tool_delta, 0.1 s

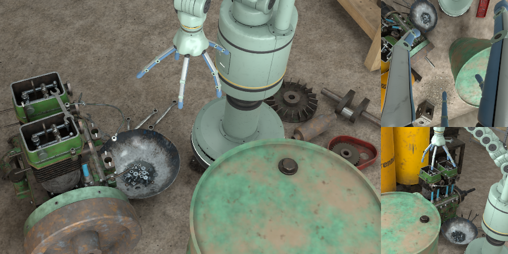R 32 1124 1057, 0 100 0, 37 0 -93, 182, tips 0 -100 191, 138 -45 166, 59 81 192, -59 81 192, -138 -45 166. Camera 2221, 2 79 62, 100 -3 0

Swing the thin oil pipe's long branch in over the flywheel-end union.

R500500525500500500500t500500500i500500500l500500500
